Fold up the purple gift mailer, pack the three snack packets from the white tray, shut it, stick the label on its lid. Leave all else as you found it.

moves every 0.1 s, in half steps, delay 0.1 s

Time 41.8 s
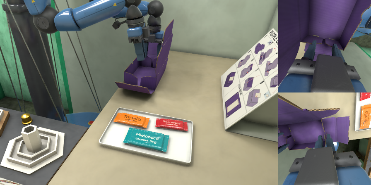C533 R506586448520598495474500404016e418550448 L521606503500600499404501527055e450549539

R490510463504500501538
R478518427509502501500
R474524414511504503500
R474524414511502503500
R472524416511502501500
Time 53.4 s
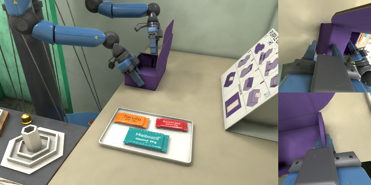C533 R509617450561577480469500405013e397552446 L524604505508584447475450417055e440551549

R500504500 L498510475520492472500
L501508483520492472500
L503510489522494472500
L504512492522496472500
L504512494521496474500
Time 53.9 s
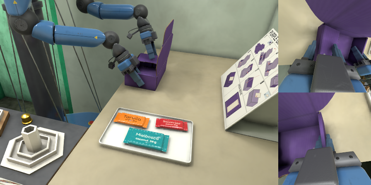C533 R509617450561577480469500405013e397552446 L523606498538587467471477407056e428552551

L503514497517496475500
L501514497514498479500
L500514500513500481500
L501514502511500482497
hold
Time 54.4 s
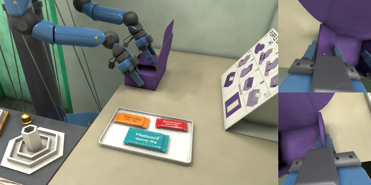C533 R509617450561577480469500405013e397552446 L524610498555581480470496405056e425552553

L500504500501500497500
hold
hold
hold
hold
L504504505503500497490
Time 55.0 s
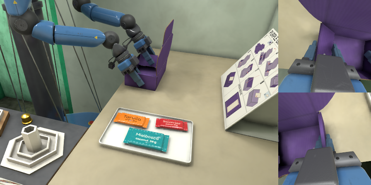C533 R509617450561577480469500405013e397552446 L524611498559579481470500405054e424552553

L505506509505500496490
L503508509505500496490
L504508511507500496490
L503508509507500496490
L505508509505498496490
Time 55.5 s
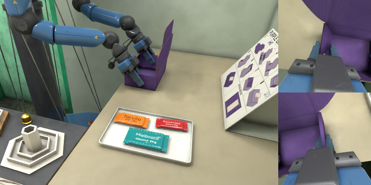C533 R509617450561577480469500405013e397552446 L524612500561578485470505405034e424552554

L503508509505498496490
L503510509507500496490
L503512509
L503514508
L503516508
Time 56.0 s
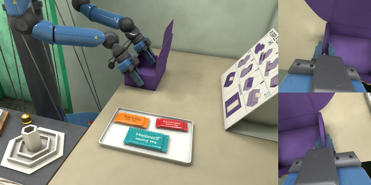C533 R509617450561577480469500405013e397552446 L525613502564576487470509405020e423552554

L503518508
L503518508503498501495
L503516508
L503518508
L502520506
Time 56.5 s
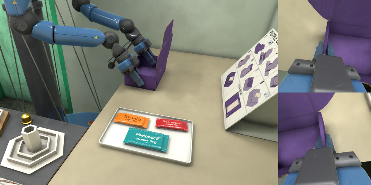C533 R509617450561577481469500405013e397552446 L525615503564576487470509405017e423552554

L502518506
L502520506
L501524504
L501528504
L501532504
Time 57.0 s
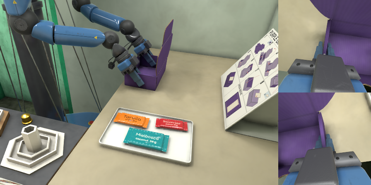C533 R509617450561577481469500405013e397552446 L525616503563577488470509405017e424552553

L503534501
L503532501
L503530503500500494507
L503528503500500494507
hold
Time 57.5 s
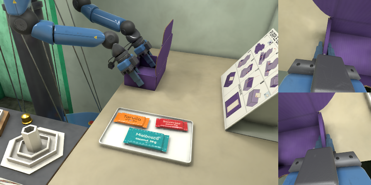C533 R508617450561577480469500405013e397552446 L525618503562578488470509405017e425552553

hold
hold
hold
hold
L502520499496500495510
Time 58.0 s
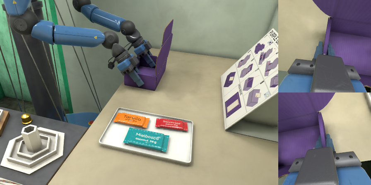C533 R508617450561577480469500405013e397552446 L525618503561578488470509405017e425552553

L503512497491500497500
L503502495486498496500
L503494495485498494500
L503494495
L502498499498500494491
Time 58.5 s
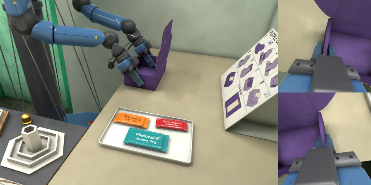C533 R508617450561577480469500405013e397552446 L525617502560578482471500404027e424552553

L502500499
hold
L502502499
hold
hold
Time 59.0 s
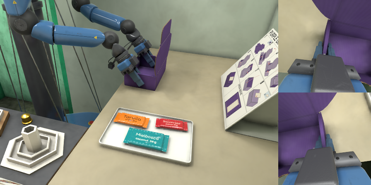C533 R508617450561577480469500405013e397552446 L525617502561577481471500404019e423552554

B502499500
B508497500
B516494500
B523491500
B529488500
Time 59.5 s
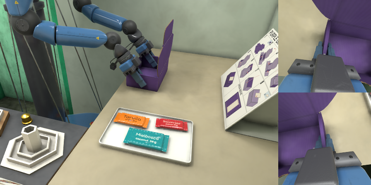C533 R514617446561577480469500405013e402552442 L530616498562576481471500404019e429552550

B533486500
B535485500
B535486500
B533487500
B529488500
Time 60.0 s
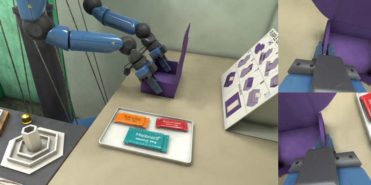C533 R530617433561577481469500405013e418552430 L547617485561577481471500404019e445552537

B522491500
B515494500
B508497499
hold
hold
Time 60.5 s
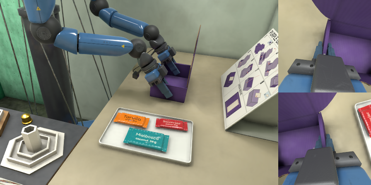C533 R537617428561577481469500405013e425552425 L553617480561577481471500404019e451552532

R500500500 L500500500500500500500
L500500500
hold
hold
hold
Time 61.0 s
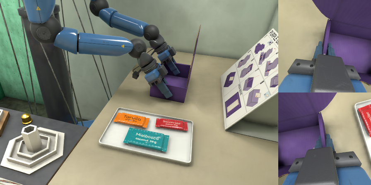C533 R537617428561577480469500405013e425552425 L553617480561577481470500404019e451552532

R501500502500500500540 L501500502500500500512
R501500502500500500540
R503500501500498500540 L502502499
R503502501500498500540 L502502499499500498500
R500502500500500500540 L503502501
R498496501500500500540 L499498503
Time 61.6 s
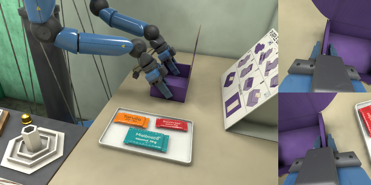C533 R537617428561577481470500405030e425552425 L553617481561577481470500404031e451552532

R492466503500500506535 L491466505503500508500
R485430505502500514500 L485430505504500513500
R478412505506500517500 L480412504506500517500
R476416497506498517500 L478412505505504515500
R475452462507498521500 L490422516501526508500
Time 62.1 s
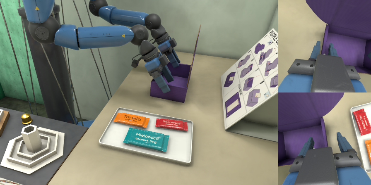C533 R533601429553583483470500405079e423552425 L550601482553583483470500405031e450552533

R472488423506498523500 L503434528494548502500
R471502406506498523500 L509438533491556497500
R470502404506498525500 L511440532490556495500
R470502404506498525500 L511440532492558494500
R468504403506500525500 L512440530492558496500
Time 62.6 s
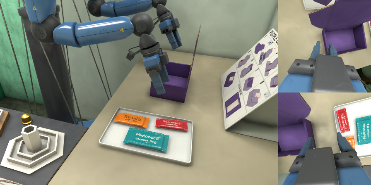C533 R526598410536593490472500404079e426552426 L550585489541581459435495424031e449552531

R468504403506500525500 L517446520492558496500
R470504403506498525500 L522456510492558496500
R470504403504498526500 L528466497491558497500
R470506404504498524500 L537472484491558497500
R473518412505498522500 L543480471492558496500
